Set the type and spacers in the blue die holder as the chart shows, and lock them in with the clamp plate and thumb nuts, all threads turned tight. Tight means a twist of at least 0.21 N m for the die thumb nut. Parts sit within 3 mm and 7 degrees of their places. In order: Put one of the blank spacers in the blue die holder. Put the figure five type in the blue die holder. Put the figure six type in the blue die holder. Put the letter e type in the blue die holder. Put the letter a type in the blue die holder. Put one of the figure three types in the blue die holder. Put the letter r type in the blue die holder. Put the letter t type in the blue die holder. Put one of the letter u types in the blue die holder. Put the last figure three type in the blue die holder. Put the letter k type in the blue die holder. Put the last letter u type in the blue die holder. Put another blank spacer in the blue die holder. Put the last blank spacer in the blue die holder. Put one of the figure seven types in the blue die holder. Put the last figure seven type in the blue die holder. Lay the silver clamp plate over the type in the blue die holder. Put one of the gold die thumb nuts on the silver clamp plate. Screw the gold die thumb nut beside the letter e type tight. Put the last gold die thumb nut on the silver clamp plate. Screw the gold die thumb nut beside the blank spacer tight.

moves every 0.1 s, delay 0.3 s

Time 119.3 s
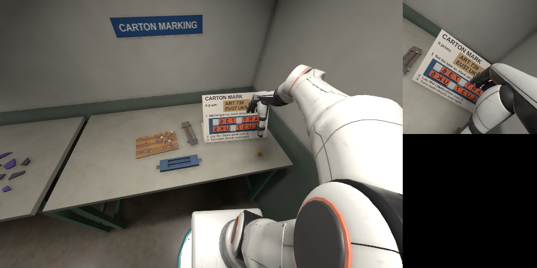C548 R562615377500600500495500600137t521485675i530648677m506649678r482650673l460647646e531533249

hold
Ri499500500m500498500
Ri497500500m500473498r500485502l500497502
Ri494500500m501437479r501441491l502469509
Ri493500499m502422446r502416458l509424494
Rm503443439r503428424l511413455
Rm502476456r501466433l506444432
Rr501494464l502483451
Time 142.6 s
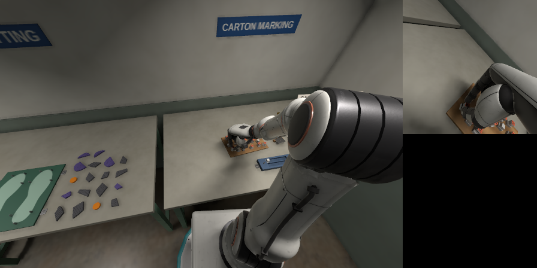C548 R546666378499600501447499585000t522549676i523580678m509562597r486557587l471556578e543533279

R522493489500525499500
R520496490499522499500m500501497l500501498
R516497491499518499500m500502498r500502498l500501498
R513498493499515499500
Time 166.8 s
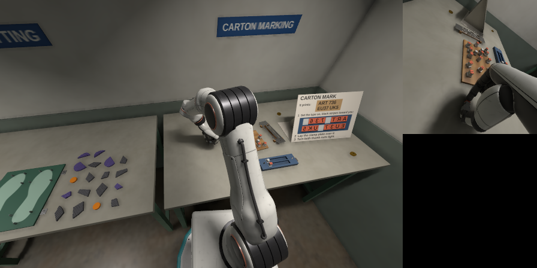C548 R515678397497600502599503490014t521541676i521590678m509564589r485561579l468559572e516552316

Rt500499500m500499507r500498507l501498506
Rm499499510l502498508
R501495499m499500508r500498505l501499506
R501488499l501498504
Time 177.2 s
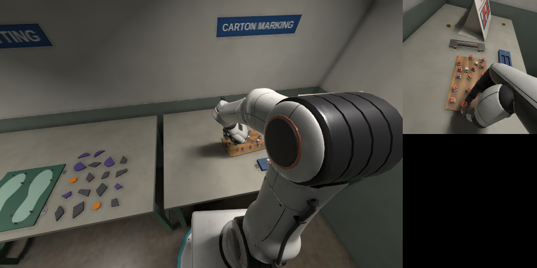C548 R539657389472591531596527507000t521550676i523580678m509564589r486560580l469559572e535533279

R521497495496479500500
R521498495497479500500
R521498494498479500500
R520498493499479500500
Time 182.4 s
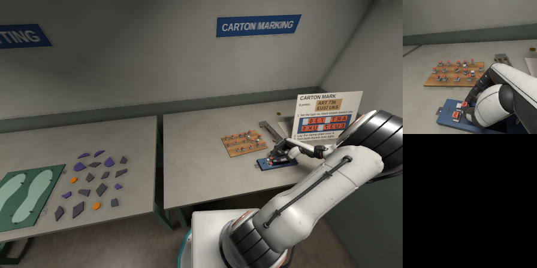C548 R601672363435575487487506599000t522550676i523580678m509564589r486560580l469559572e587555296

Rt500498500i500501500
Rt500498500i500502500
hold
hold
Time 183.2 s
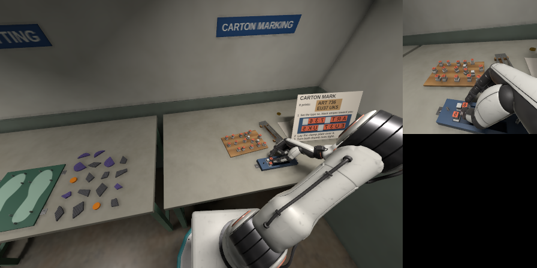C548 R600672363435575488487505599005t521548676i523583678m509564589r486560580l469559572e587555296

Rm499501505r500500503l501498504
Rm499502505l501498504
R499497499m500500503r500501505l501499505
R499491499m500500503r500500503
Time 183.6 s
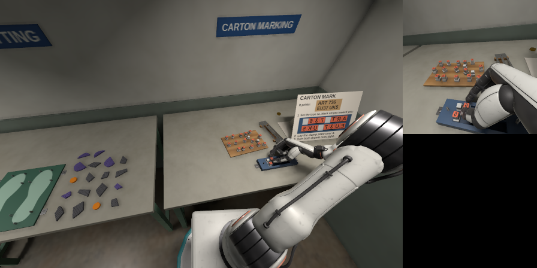C548 R600672363435575488487505599005t521548676i522585678m509563597r486559587l469557579e587555296

R499484501500498498500t500496500i499504500r500500503l500500502
R498475505501493495500t500490500i499510499m500499502r500499502
R496472511502487492500t500486500i499514500
R494476517504480488500m500499501
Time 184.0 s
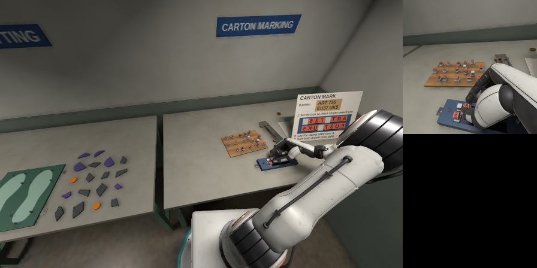C548 R600671362435575488487505599005t521548676i522585678m509563603r486558592l470555584e587554295

R493482522506475486500
R493487524508474486500
R493492524510474487500
R492496523511474488500
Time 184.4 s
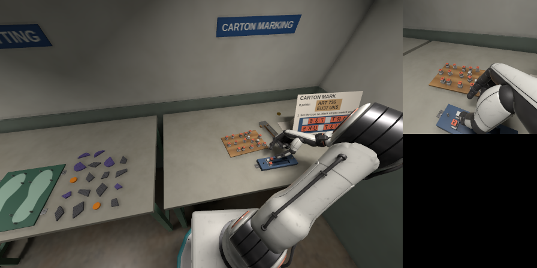C548 R600661367448583479469504595024t521535676i522598678m509562605r486557594l469555584e580551296

R492499523512474488500
R493503522513475490500
R494506520514475492500
R496510516513478494500
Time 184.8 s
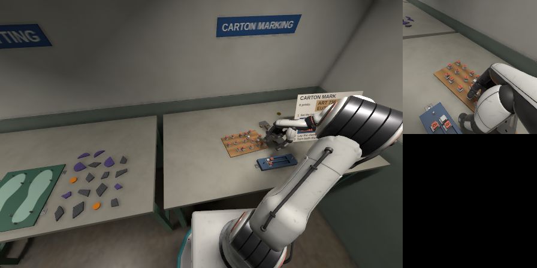C548 R598658377476594477435502576027t521533676i522599678m509562605r486557594l469555584e576551303

R496512512512481495500
R497513507509487497500
R498510502505493499500
R500504500502497500500
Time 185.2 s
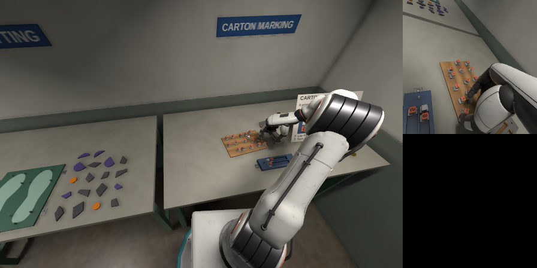C548 R597661387495600492411500547027t521533676i522599678m509562605r486557594l469555584e574553308

hold
R500499499
hold
hold
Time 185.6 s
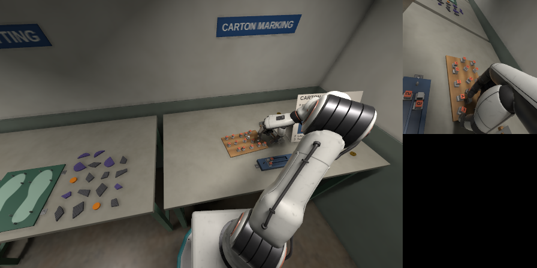C548 R596666390499600500406499534027t521533676i522599678m509562605r486557594l469555584e574555310

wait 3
R501500500t500504500i500495500
R503501501t500510500i500489500
R502502500t500502500i500497499
R500502499t500506499i500494498m500500498r500500498l501501498
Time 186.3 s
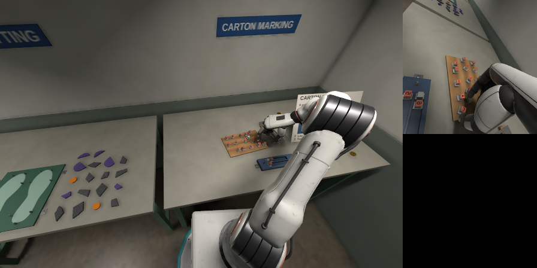C548 R597666390499600500406499534027t521533676i522599678m509562605r486557594l469555584e574555310

R499501499t500502500i500496500m500500501r499500500l501500500
R500501499i499498501
R500504499t500502501i500498501r500500501
R499506499t500500501i500499500
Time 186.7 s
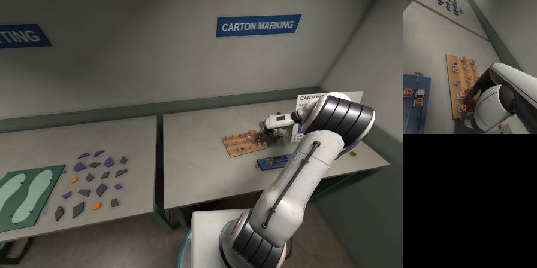C548 R597667390498600500406499534015t521541676i522590677m509562604r486557593l470556583e575556311

R499507499t500503499i501495499m500500499r500500499
R499507500501500499500t500503500i500499500m499500500r500500501
R500505499m499500500
R499503499i500499500m500500501r500500501
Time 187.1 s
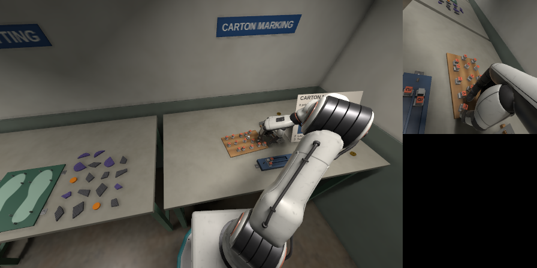C548 R597669390498600500406499534013t521542677i522589678m509562606r486557594l470555584e575557311

R500501499t500505500i500495500
Rt500505500
Rt499506500i500495500
Rt500505500i501495500
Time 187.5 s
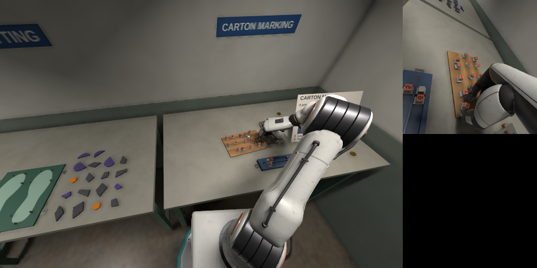C548 R597672390499600501406499534009t522545677i522587678m509562606r486557594l470555584e576557312

Rt500505500i501495500
Rt500503499i500497499m500500499r500500499
Rt501506497i501493497m500500496r500500497l500501498
Rt501510496i501490496m500499495r500500496l501500496
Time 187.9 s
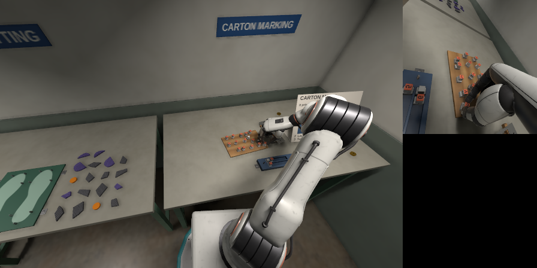C548 R598671390499600501406499534000t521551677i523582679m509562606r486557594l470555584e576557312

Rm500500495r500500496l501501496
R499498499m500500495r500500496l501501496
R499493499m500500495r500500496l501501496
R500486498500501500500m500500496r500500496
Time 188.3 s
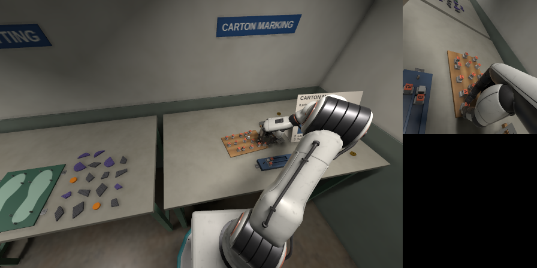C548 R598671390499600501406499534000t522551676i523580678m509562602r486557591l470556582e576557312

R502477496500505500500m500500496r500501496l500501497
R505471492500510500500m500500496r500501496l500501497
R512473483500518500500
R519480474500526501500m500500496r499501496l500501497
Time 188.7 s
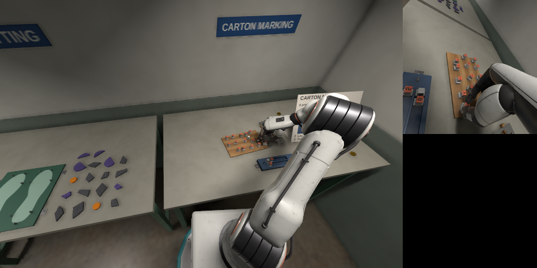C548 R598668390499600501406499535000t521551676i523580678m509562597r486557586l470557577e575556310

R523487469500529501500
R523492468500529500500m500501496r499502498l500501498
R523497468500529500500
R524500467500530500500m500501498r500502499l500501499
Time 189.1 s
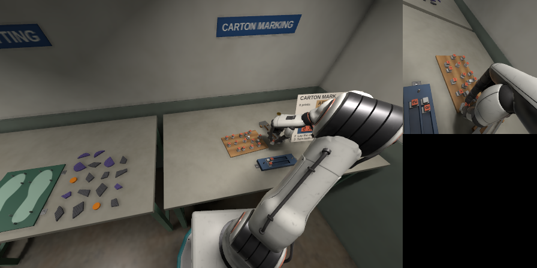C548 R604658382499600501422499563000t521551676i523580678m509562592r486558582l470558574e572548300

R524503468500530499500
R522507471500528499500
R516514478500523499500
R511519484500518499500
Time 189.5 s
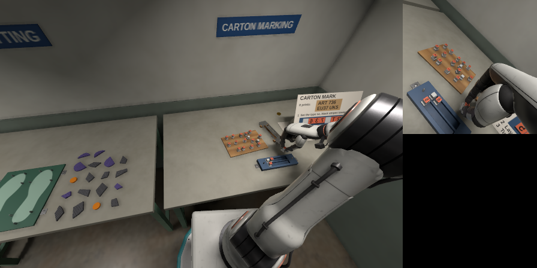C548 R615657368498600501458498591000t521551676i523580678m509564589r486560580l469559572e567540286

R505518492499510498500
R501514497
R499507500
hold
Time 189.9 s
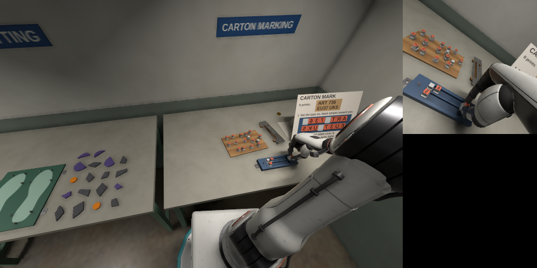C547 R622663360498600502490498599000t521551676i523580678m509564589r486560580l469560572e564537280

hold
hold
hold
R499500501
hold
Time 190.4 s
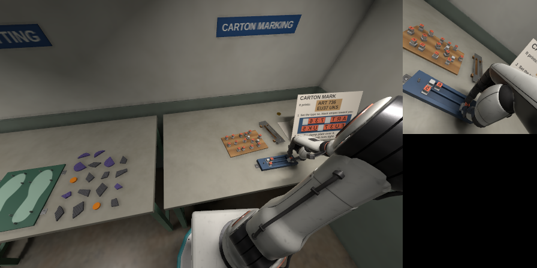C548 R622666359499600501490499600000t521551676i523580678m509564589r486560580l469560572e564538281

hold
R500499500
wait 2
R499501499
R498503499500499500500
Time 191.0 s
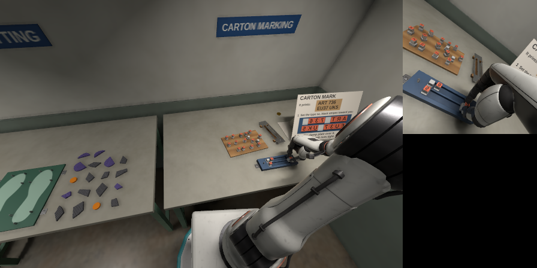C548 R622666360500600501490499599000t521551676i523580678m509564589r486560580l469560572e564538281

R498504499
R498504500500499499500
R499503500
R500503500
R501504501
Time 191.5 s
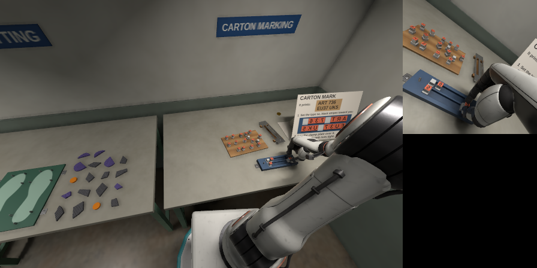C548 R622668360499600501489499599000t521551676i523580678m509564589r486560580l469560572e565538281

R500504501
R499503500
R499502499
R499502499
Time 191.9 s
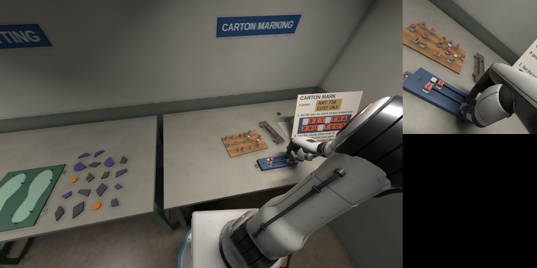C548 R622669360500600501489499599000t521551676i523580678m509564589r486560580l469560572e566539282

R501501500
R502500500
R501500500
hold
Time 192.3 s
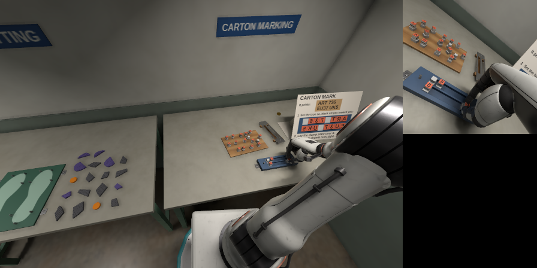C548 R622671360500600501489499599000t521551676i523580678m509564589r486560580l469560572e567539283

R499500500
Rt502508498i501493498r500501499
Rt501503499i501497499
Rt500499500i500501500r500499500
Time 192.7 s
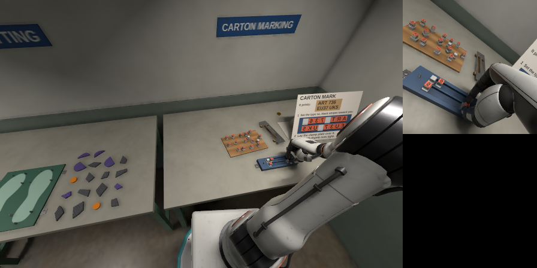C548 R623671360500600501489499599000t521551676i523580678m509564589r486560580l469560572e567539283

Ri500501500r500499500
Rt500498500i500502500
hold
Ri499502500
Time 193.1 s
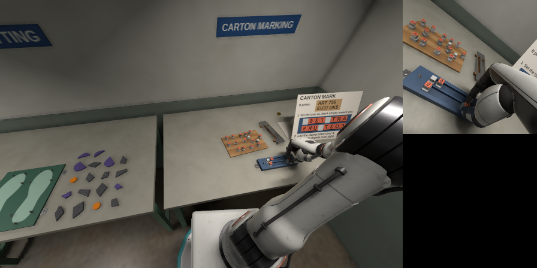C548 R623671360500600501489499599002t522550676i523581678m509564589r486560580l469560572e567539283

Rt500499500
Ri499502500m500498507r500497504l501498505
Rm500499506r500498509l500498504
Rm500499511r500499507l501497508
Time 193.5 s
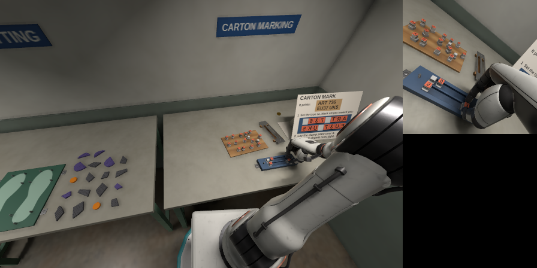C548 R623671360500600501489499599004t522548676i523583678m509564589r486560580l469560572e567539283

Rm499500506r500500504l500499503
Rm499501506r500500503l502497505
Rm500500503l501498504
R500494499m500500503r500500503
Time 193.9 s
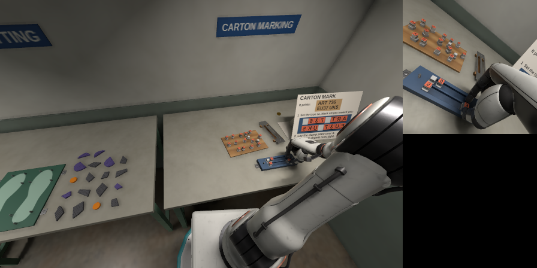C548 R623671360500600501489499599005t522548676i522585678m509562598r486558587l469557578e567539283

R498487500t500498500i500503500m500500503r500500503l500500502
R487478503t500492500i499508500m500500503r500500503l500501502
R473474507500499501500t500487500i499514500r500500503
R459477510t500487500i499513500
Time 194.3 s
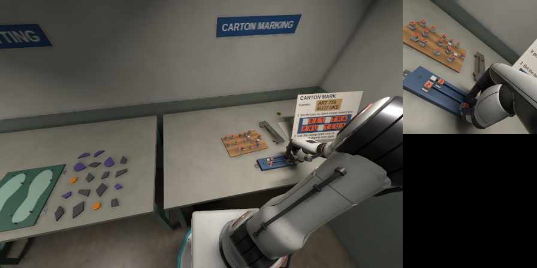C548 R623670360500600501489499599005t522548676i522585678m509562603r486557591l470554583e567539283

R449483514500498500500t500492500
R444488515i500503500
R445492515
R444496515501499501500
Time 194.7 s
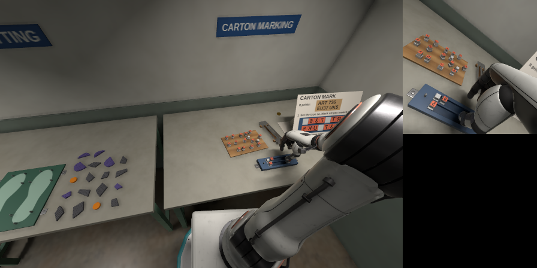C548 R609660364500600501488499599025t521534676i521599678m509562605r486557594l470555584e557535278

R444499515501498501500
R444502515
R445505515501498501500
R448509514
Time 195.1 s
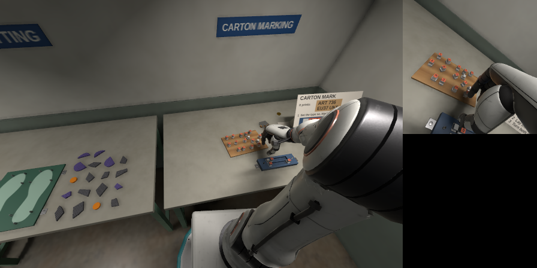C548 R585657370501600501486499599028t521533676i522600678m509562605r486557594l470555584e545532272

R456512512501499502500
R469513509501499502500
R482512505
R493507502
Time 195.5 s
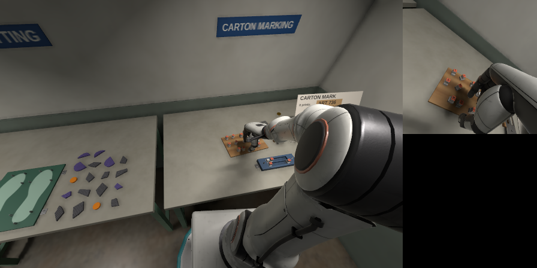C548 R562660377501600501484499599028t521533676i522600678m509562605r486557594l470555584e540532269

hold
hold
hold
hold
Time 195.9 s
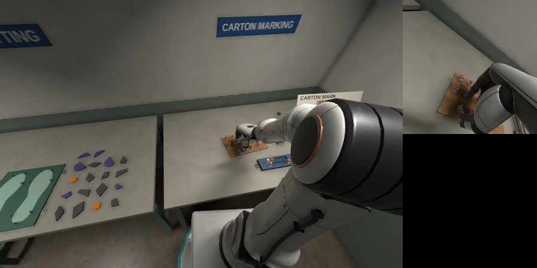C548 R555665378500600501483499599028t521533676i522600678m509562605r486557594l470555584e541532273

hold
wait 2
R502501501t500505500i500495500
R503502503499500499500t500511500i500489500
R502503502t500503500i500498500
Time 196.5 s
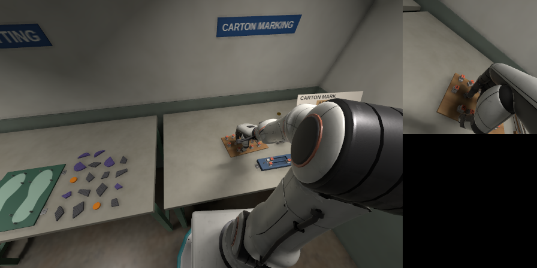C548 R555665379499600502483498599028t521533676i522600678m509562605r486557594l470555584e541532273

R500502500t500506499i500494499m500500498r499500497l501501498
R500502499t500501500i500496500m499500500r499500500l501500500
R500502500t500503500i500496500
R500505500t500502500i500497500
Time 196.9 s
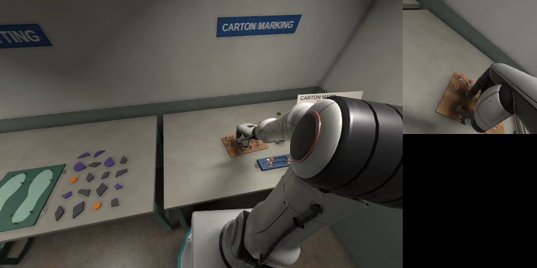C548 R555666379500600501483499599016t521540676i522593678m509562605r486557594l470555584e541532274

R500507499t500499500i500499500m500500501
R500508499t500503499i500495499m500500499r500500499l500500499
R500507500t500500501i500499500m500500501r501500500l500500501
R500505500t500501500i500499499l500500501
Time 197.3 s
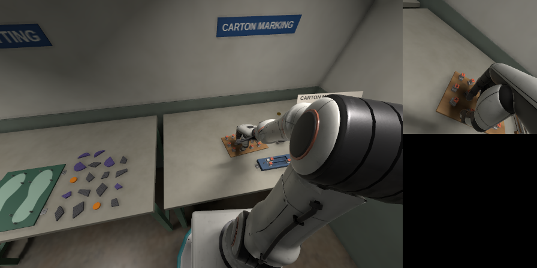C548 R555667379500600501483499599013t522542676i522590678m508562605r486557594l470555584e542533276

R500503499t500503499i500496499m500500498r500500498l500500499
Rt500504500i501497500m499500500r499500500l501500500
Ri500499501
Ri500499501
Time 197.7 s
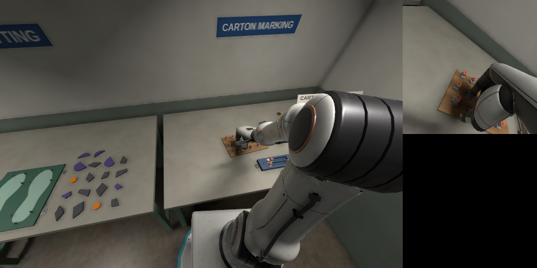C548 R555671379500600501483499599011t522543677i522588678m509562605r486557594l470555585e543533278

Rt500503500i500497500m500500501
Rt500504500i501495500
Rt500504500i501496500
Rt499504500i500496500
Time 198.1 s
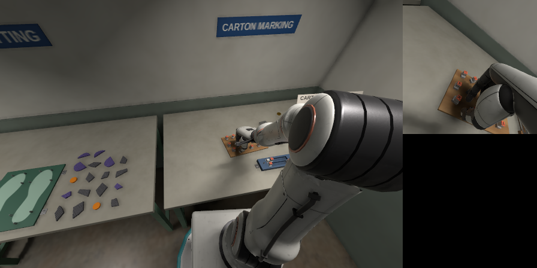C548 R555671379500600501483499599006t522546676i523585678m508562605r486557593l470555585e543533278

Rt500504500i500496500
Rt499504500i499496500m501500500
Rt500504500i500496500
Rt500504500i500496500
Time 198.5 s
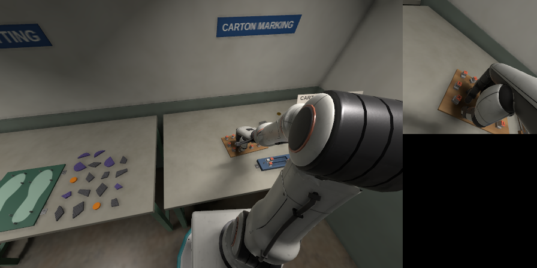C548 R555671379500600501483499599000t522551676i524580678m508562606r486557593l470555585e543533278

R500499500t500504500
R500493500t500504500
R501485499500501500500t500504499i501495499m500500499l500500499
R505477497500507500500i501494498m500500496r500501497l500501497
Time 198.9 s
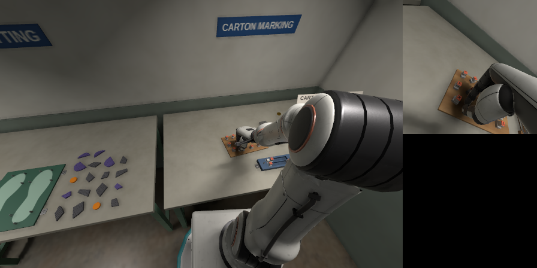C548 R555671379500600501483499599000t521556677i523575679m509562606r486557593l470555585e543533278

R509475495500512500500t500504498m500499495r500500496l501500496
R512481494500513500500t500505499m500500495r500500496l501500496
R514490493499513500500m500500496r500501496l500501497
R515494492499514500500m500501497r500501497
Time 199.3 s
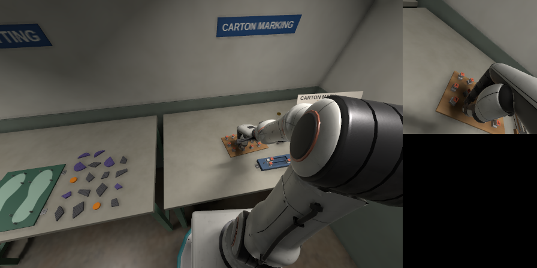C548 R556665379500600501487499599000t521557677i524574679m509562604r486557593l470556584e541532273

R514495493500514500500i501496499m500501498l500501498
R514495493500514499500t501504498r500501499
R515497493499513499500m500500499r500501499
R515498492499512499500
